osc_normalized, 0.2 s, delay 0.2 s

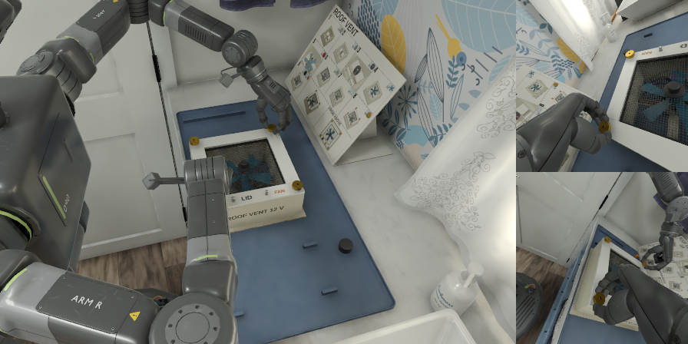R 323 47 110, 1 -1 -100, 7 100 -1, 16, tips 15 32 124, 24 62 125, 6 62 125, -10 42 56, -22 41 52. L 501 286 111, 0 0 -100, -82 57 0, 16, tips 16 -31 124, 24 -61 125, 6 -63 125, -10 -41 57, -22 -41 52. Base. Camera 354 -525 822, 9 67 -74, 99 -12 2

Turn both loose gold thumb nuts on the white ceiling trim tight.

[-0.002, 0.000, 0.001, -0.002, -0.001, -0.477, 0.99, -0.001, 0.010, -0.008, -0.003, -0.007, -0.002, 0.000, 0.000, 0.000, 0.000, 0.000, 0.000, 0.000, 0.000, 0.000, 0.000, 0.000, 0.000, 0.000, 0.007, -0.493, 0.98, 0.001, -0.014, -0.006, 0.000, 0.000, 0.000, 0.000, 0.000, 0.000, 0.003, -0.007, -0.004, 0.000, 0.000, 0.000, 0.000, 0.000, 0.000]
